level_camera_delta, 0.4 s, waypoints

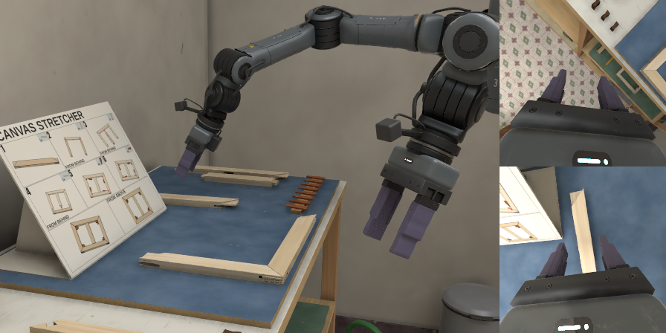R -159 353 1395, -45 89 10, 20 -1 98, 61. L 193 281 731, -40 91 -13, -32 0 95, 60. Base. Camera 460, 0 24 97, 100 -1 0

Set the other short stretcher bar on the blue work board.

R500575501499500500500 L500500500 B500500500
